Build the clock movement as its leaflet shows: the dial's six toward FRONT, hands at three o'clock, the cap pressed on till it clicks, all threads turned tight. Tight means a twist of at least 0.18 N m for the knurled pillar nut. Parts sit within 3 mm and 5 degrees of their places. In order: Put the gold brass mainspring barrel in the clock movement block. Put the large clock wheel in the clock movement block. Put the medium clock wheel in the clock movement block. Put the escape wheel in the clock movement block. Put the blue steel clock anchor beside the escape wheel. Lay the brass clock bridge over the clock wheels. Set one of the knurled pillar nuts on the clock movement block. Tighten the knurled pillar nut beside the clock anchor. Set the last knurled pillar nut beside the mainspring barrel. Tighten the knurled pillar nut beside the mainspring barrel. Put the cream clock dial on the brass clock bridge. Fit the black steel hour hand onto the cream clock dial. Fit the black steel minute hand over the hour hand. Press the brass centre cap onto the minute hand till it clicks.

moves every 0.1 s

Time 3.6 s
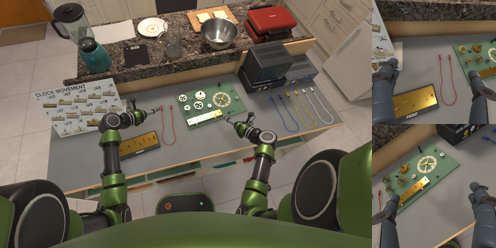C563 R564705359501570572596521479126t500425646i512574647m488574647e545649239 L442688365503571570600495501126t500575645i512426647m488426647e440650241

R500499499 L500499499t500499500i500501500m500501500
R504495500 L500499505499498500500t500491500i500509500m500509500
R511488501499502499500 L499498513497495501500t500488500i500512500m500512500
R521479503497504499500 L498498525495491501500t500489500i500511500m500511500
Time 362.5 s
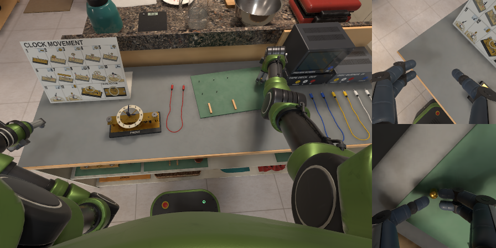C563 R602691418500600500450500414014t500484629i512515630m488515630e570612322 L356642313459584536566500575067t500543645i512459647m488459647e427649248

Rt500504500i500495500m500495500
Rt500505500m500495500
Rt500505500i500495500m500495500
Ri500495500m500495500
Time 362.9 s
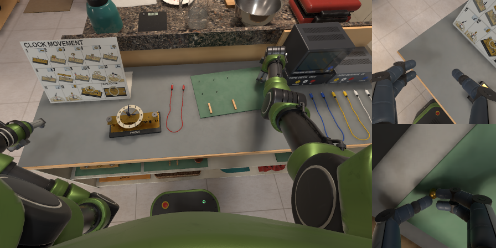C563 R602691418500600500450500414004t500489629i512511631m488509631e570612322 L356642313459584536566500575067t500543645i512459647m488459647e427649248

Rt500499500i500500499m500495500
Rt500501500i500499499m500500499
Rt500503498i500497498m500500499
Rt500504498m500500499
Ri500496498
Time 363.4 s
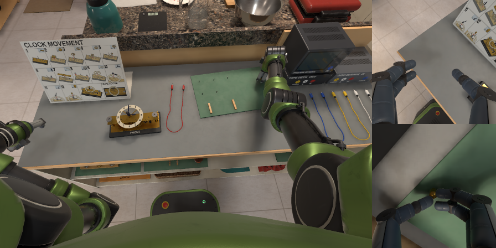C563 R602691418500600500450500414002t500490629i512511631m488507630e570612322 L356642313459584536566500575067t500543645i512459647m488459647e427649248

R500499498t500504498m500499499
R500498498
hold
R500496499
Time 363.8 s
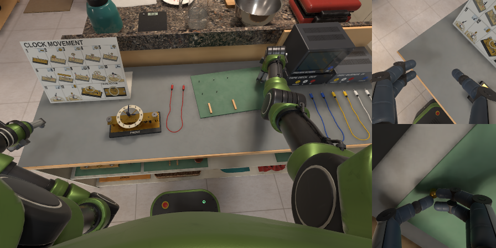C563 R602691417500600500450500414001t500491629i512512631m488506629e570612322 L356642313459584536566500575067t500543645i512459647m488459647e427649248

R500495499
R500494499
R500493499
R500492498
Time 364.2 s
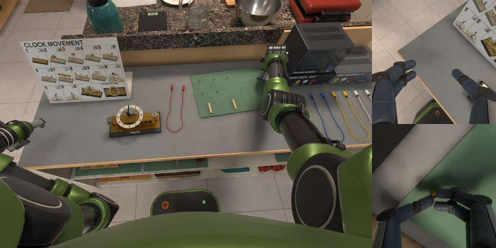C563 R602689418500600500450500414001t500491629i512512631m488506629e570613321 L356642313459584536566500575067t500543645i512459647m488459647e427649248

R500491498
R500490498
R500490499
R500491499
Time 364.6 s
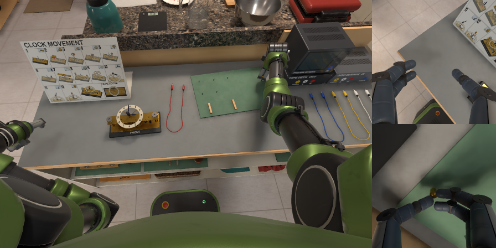C563 R602686417500600500450500414001t500491629i512512631m488506629e570615320 L356642313459584536566500575067t500543645i512459647m488459647e427649248

R500493499
R500495499
hold
hold
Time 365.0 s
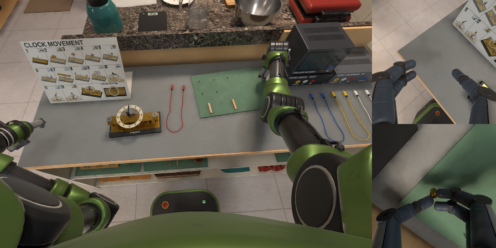C563 R602685418500600500450500414001t500491629i512512631m488506629e570615320 L356642313459584536566500575067t500543645i512459647m488459647e427649248

R500498499
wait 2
R497493497504499499500
R492486495509497498500t500502499i500494497
R478483489513494498500
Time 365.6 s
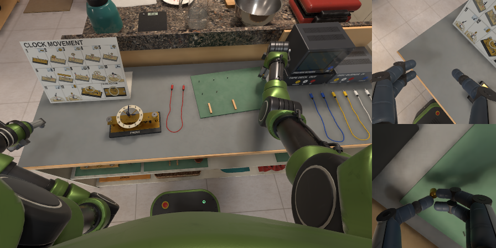C563 R601683417501600504451504413001t500491629i512512631m488506629e568619316 L356642313459584536566500575067t500543645i512459647m488459647e427649248

R464482484516492499500t500503499m500499500
R449484478517491499500t500504498
R440485474516490500500i500494497
R435488472515490500500m500499500
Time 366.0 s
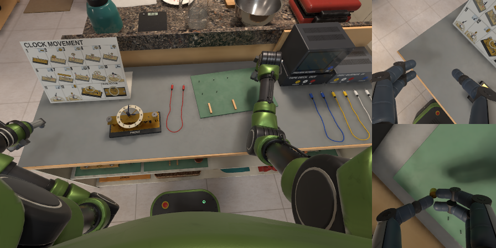C563 R585677412501597524460523411001t500491629i512512631m488506629e560636298 L356642313459584536566500575067t500543645i512459647m488459647e427649249

R433489471513489500500i500493496
R432491471512489501500t500505497
R432491472510488501500
R433491472509488501500
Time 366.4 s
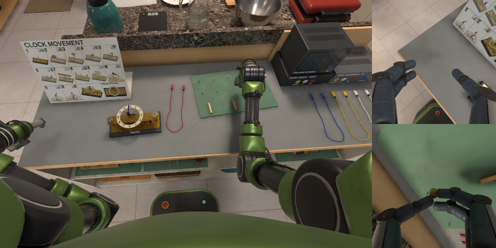C563 R561673402497592538472536411000t500491629i512512631m488505629e552645280 L356642314459584536566500575067t500543645i512459647m488459647e427649249

R433491472507489501500
R433492472506489500500
R433492472505489500500
R434492472504489500500
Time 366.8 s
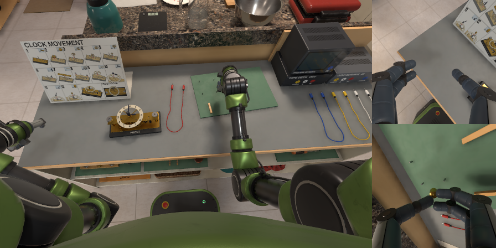C563 R537670393492589545485544411000t500491629i512512631m488505629e548648269 L356642314459584536566500575067t500543645i512459647m488459647e427649249

R434491472502488500500
R434491473501488500500
R434491473500488499500
R434491473500489499500
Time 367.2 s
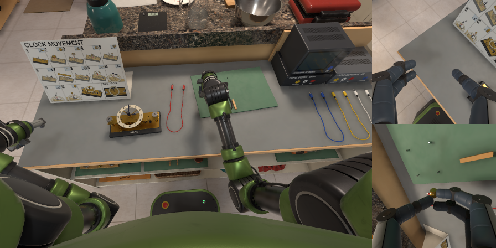C563 R513667384486588545498546411000t500491629i512512631m488505629e546649263 L356642314459584536566500575067t500543645i512459647m488459647e427649249

R434491473499489498500
R433491473498488498500
R433491473497488498500
R434491473495488497500
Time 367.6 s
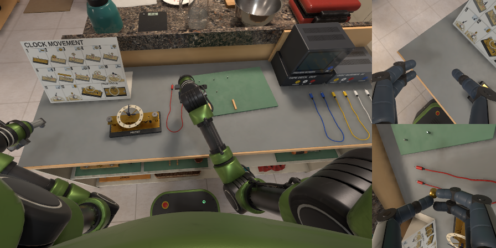C563 R489664374483589542511544411000t500491629i512512631m488505629e542649264 L356642314459584536566500575067t500543645i512459647m488459647e427649249

R434491473494489497500
R434491473493489496500
R433492473492489495500
R433492474490488494500
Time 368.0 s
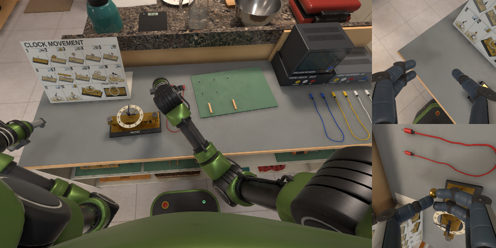C563 R465662365483593532526536410000t500491629i512512631m488505629e532646270 L356642314459584536566500575067t500543645i512459647m488459647e427649249

R433492474488488493500
R434493474487488492500
R437495475486487491500
R445500478485487490500
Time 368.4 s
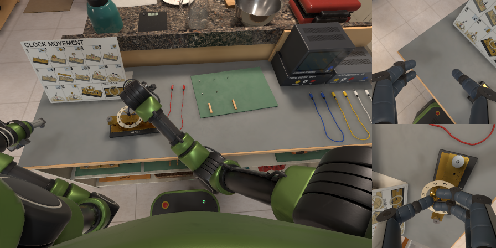C563 R441660356489598515542518411000t500491629i512512631m488505629e516639279 L357642314459584536566500575067t500543645i512459647m488459647e427649249

R456504483486488490500
R473508489488490492500
R487509494491493494500
R497507497494496497500
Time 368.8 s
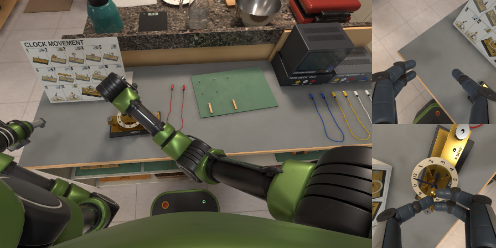C563 R430663351500600499554499416000t500491629i512512631m488505629e505630285 L357642314459584536566500575067t500543645i512459647m488459647e428649249

R500503499
hold
hold
hold
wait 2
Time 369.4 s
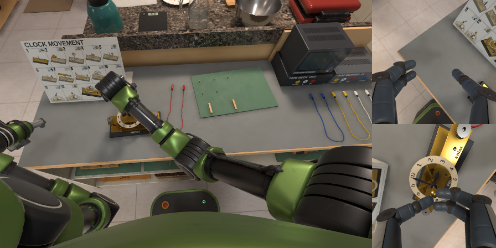C563 R429664351501600496555497417000t500491629i512512631m488505629e504629286 L357642314459584536566500575067t500543645i512459647m488459647e428649249

R502499500
hold
hold
hold
R502500498
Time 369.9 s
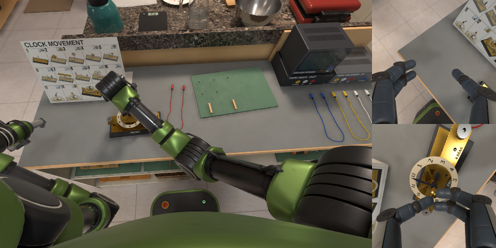C563 R429664351501600497555497417000t500491629i512512631m488505629e504629286 L357642314459584536566500575067t500543645i512459647m488459647e428649249

R502501498500500501500
R502503498
R501504499
R501505499
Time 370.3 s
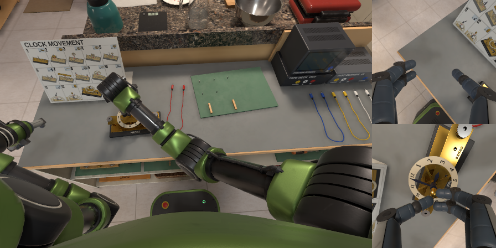C563 R429665351500600496555497417000t500491629i512512631m488505629e505630286 L357642314459584536566500575067t500543645i512459647m488459647e427649249

R501504499
R501503499
R501502499
hold
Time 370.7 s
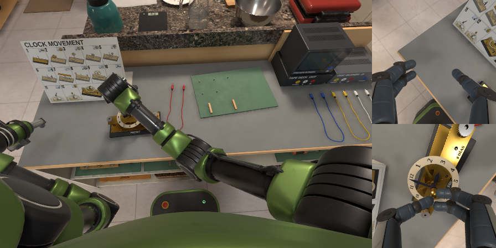C563 R429666351500600496555497417000t500491629i512512631m488505629e505630286 L357642314459584536566500575067t500543645i512459647m488459647e428649249

hold
hold
R501501499
R501503499
R501505499
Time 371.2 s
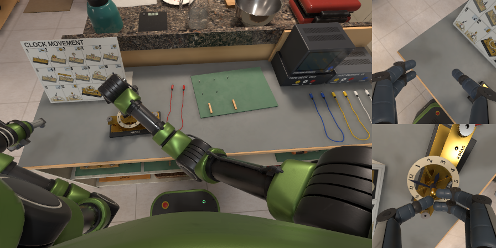C563 R429667351500600496555497417000t500491629i512512631m488505629e505630285 L357642314459584536566500575067t500543645i512459647m488459647e428649249

R501505499
R501508499
R502511499t500504499m500499500
R502513499
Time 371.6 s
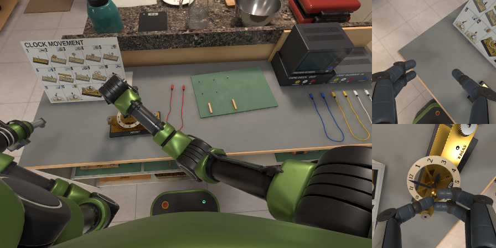C563 R429668351499600497555498417000t500492628i512513630m488505629e505630286 L357642314459584536566500575067t500543645i512459647m488459647e427649249

R502514499
R502514498t500504498i500492498
R502513498
R503509498
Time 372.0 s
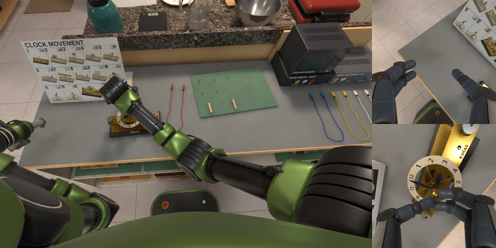C563 R429669352499600498555498417000t500493626i512514631m488504629e505630286 L356642314459584536566500575067t500543645i512459647m488459647e427649250

R503504497
R503500497
R503497497
R502496498
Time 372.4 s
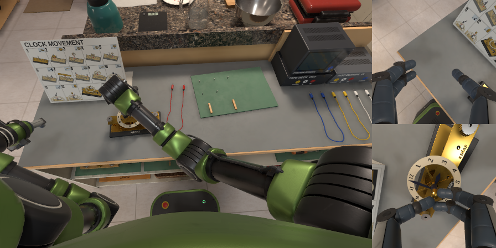C563 R429668351500600497555497417000t500492627i512513632m488504629e505630285 L357642314459584536566500575067t500543645i512459647m488459647e427649249

R502495498
hold
R501496499i500494497
Rt500506497
Rt500506496
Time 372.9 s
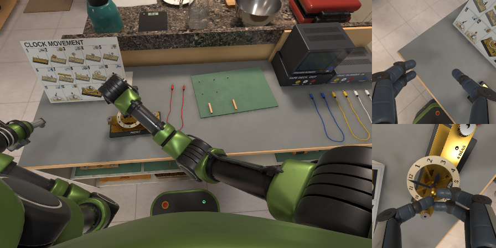C563 R429667351500600496555497417000t500491629i512512632m488504629e505630285 L357642313459584536566500575067t500543645i512459647m488459647e428649249

Ri500494497
Rt500506496
hold
Rt500505497i500495498
Rt500502499i500498499
Rt500499500i500501500m500501500
Rt500497500i500502500m500502500
Rt500496500i500504500m500504500
Rt500492500i500507499m500510501
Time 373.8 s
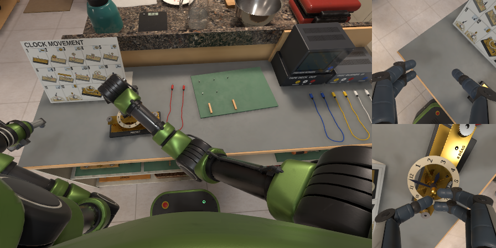C563 R429667351500600497555497417005t500488629i512515632m488507629e505630286 L357642314459584536566500575067t500543645i512459647m488459647e427649249

Rt500488500i500510498m500516501
Ri500507498m500514501
Rt500493500i500504499m500509501
Rm500504501
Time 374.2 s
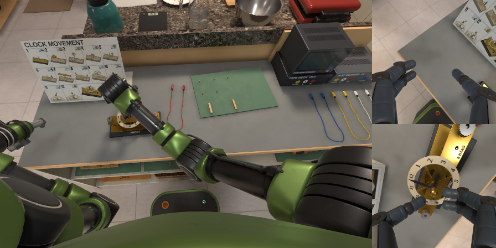C563 R429667351500600496555497417027t500477629i512522630m488521630e505630285 L357642314459584536566500575067t500543645i512459647m488459647e428649249

R502498499
R502490499
R503480498502500502500
R511472490507500508500
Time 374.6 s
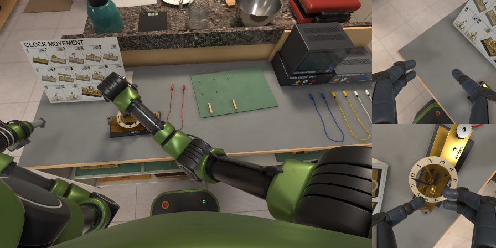C563 R430663351498600498555499417028t500477629i512522630m488522631e505630285 L357642314459584536566500575067t500543645i512459647m488459647e428649249

R522469481512500514500
R535466470517500518500
R543463463519500520500
R544465462518500518500
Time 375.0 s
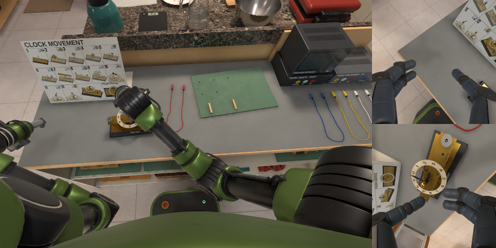C563 R439652343480597515553524419028t500477629i512522630m488522631e520642273 L357642314459584536566500575067t500543645i512459647m488459647e428649249

R539470467515500516500
R529482476511500513500
R520492484509500510500
R511498491
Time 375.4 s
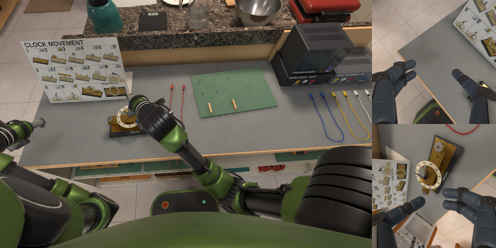C563 R450645334463588531547546425028t500477629i512522630m488522631e537649260 L356642314459584536566500575067t500543645i512459647m488459647e427649249

hold
R502499498
hold
hold
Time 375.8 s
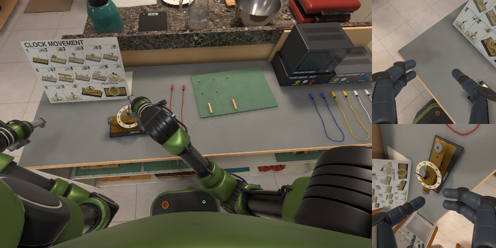C563 R450644333462587532546548425028t500477629i512522630m488522631e539649258 L356642314459584536566500575067t500543645i512459647m488459647e427649249

hold
hold
hold
hold
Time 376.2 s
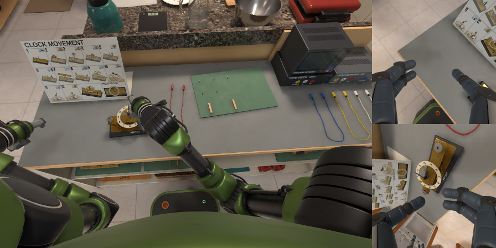C563 R450644333462587532546548425028t500477629i512522630m488522631e539649258 L357642314459584536566500575067t500543645i512459647m488459647e427649249

done
